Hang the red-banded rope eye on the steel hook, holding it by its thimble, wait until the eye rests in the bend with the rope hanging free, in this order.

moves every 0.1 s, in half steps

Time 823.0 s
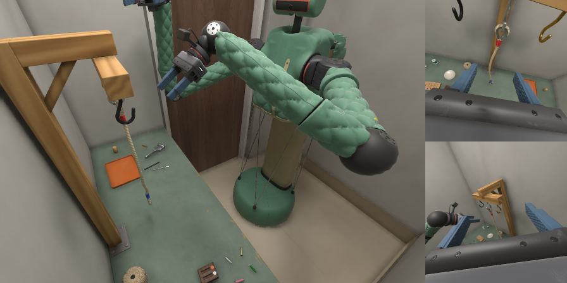C538 R432510475481507402402505519110e443629546 L465561387431559458448500585072e599578345

hold
hold
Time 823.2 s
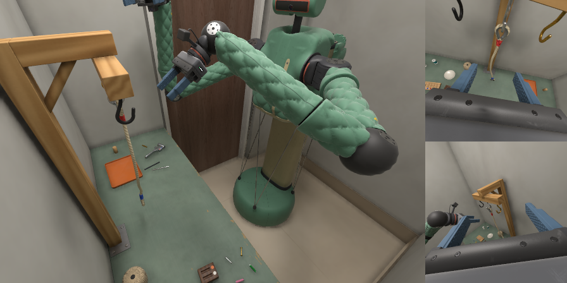C538 R432510475481507402402505519110e443629546 L465561387431559458448500585072e599578345

hold
hold
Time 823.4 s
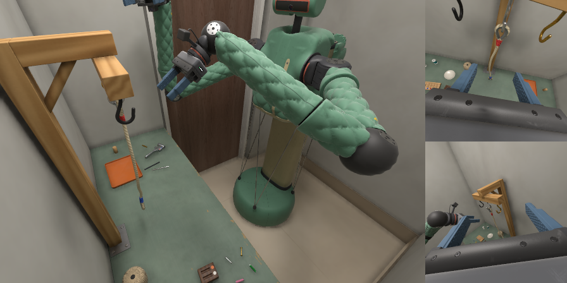C538 R432510475481507402402505519110e443629546 L465561387431559458448500585072e599578345

hold
hold
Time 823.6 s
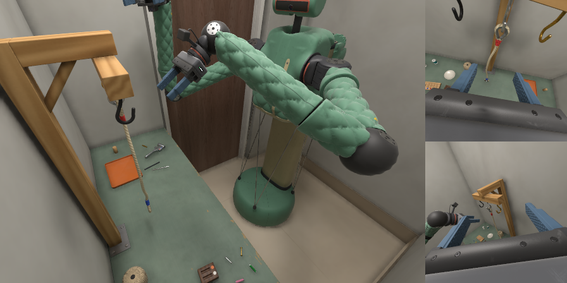C538 R432510475481507402402505519110e443629546 L465561387431559458448500585072e599578345

hold
hold
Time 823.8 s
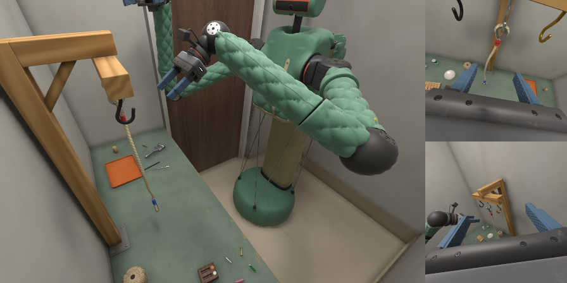C538 R432510475481507402402505519110e443629546 L465561387431559458448500585072e599578345

hold
hold
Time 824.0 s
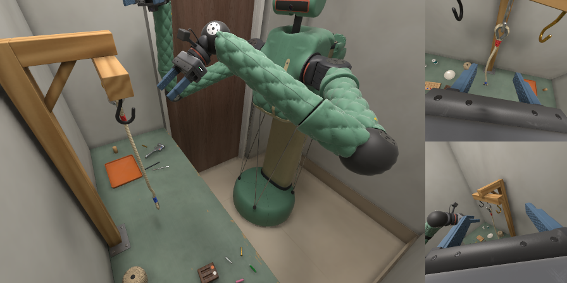C538 R432510475481507402402505519110e443629546 L465561387431559458448500585072e599578345

hold
hold
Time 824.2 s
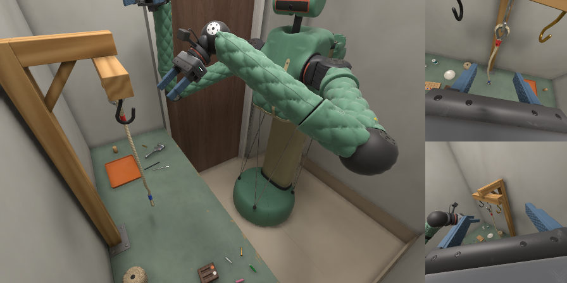C538 R432510475481507402402505519110e443629546 L465561387431559458448500585072e599578345

hold
hold
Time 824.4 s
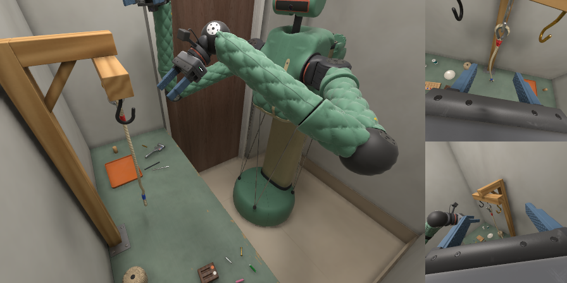C538 R432510475481507402402505519110e443629546 L465561387431559458448500585072e599578345

hold
hold
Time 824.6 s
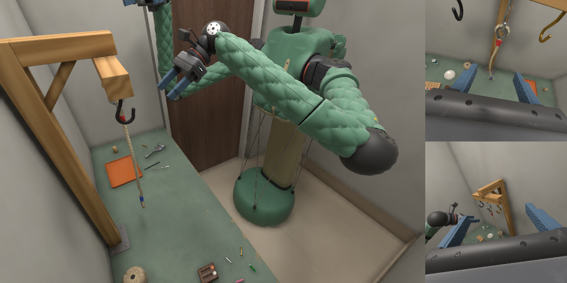C538 R432510475481507402402505519110e443629546 L465561387431559458448500585072e599578345

hold
hold
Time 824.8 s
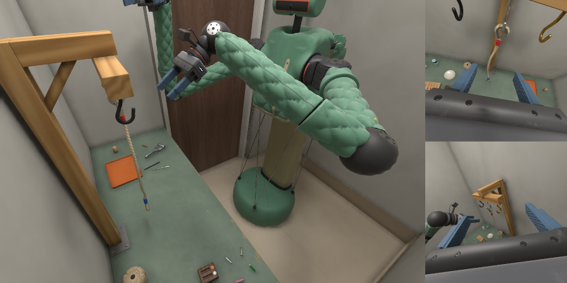C538 R432510475481507402402505519110e443629546 L465561387431559458448500585072e599578345

hold
hold
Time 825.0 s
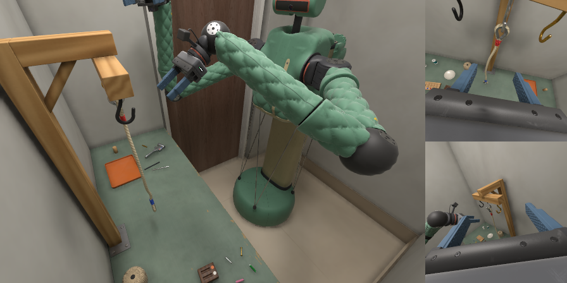C538 R432510475481507402402505519110e443629546 L465561387431559458448500585072e599578345

hold
hold
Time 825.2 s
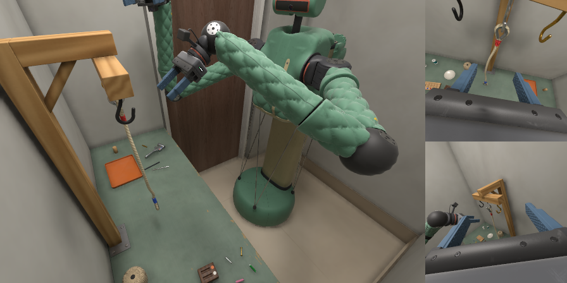C538 R432510475481507402402505519110e443629546 L465561387431559458448500585072e599578345

hold
hold
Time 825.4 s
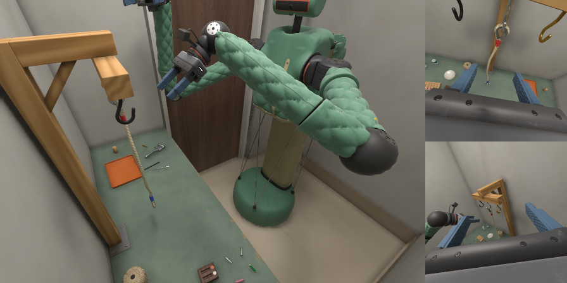C538 R432510475481507402402505519110e443629546 L465561387431559458448500585072e599578345

hold
hold
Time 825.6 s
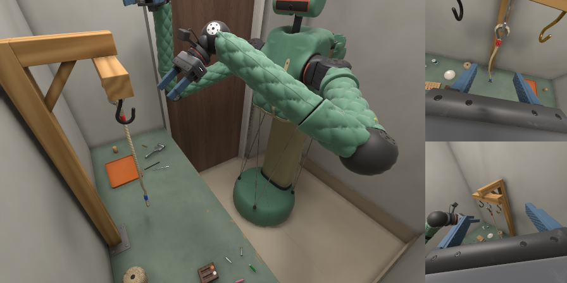C538 R432510475481507402402505519110e443629546 L465561387431559458448500585072e599578345

hold
hold
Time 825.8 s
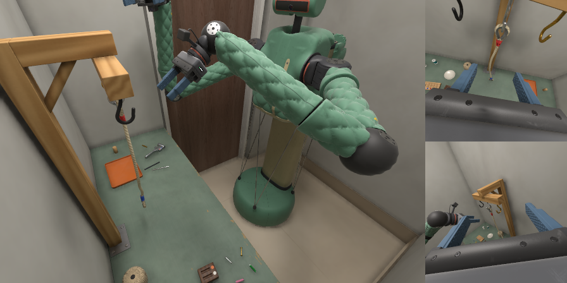C538 R432510475481507402402505519110e443629546 L465561387431559458448500585072e599578345

hold
hold
